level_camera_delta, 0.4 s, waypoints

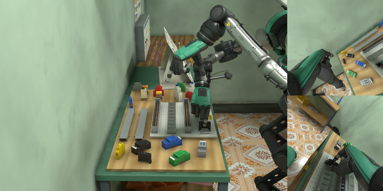R 211 603 1181, -4 100 -4, -15 -4 -99, 3, tips 15 33 124, 16 59 126, 6 45 63, -10 43 56, -22 42 51. L 119 359 1011, 0 100 0, 100 0 -8, 72, tips 15 12 123, 16 -106 124, 6 -44 74, -10 -40 66, -22 -39 60. Base. Camera 664, -2 38 93, 100 5 0

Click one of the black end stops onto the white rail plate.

R496449537501519502515t500487500i499513499m500499504r500499504l501498503 L500500500500500500499t500500500i500500500m500500501r499500501l501500500 B500500500
